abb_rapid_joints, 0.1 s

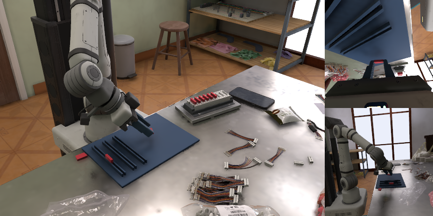R joints 39 -7 129 44 72 -117, 385 -77 796, 33 57 -75, -85 52 2, 27. Torso joints 158. Camera 871 -530 1271, -58 62 -52, 72 69 1
MoveAbsJ [39.2,-6.8,129.2,43.6,71.6,-117.1], vmax, fine, tool0;
g_MoveTo 26.7;
Set_torso [158.4];

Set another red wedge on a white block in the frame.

MoveAbsJ [27.9,-5.8,123.1,34.8,76.0,-105.3], vmax, fine, tool0;
g_MoveTo 0.0;
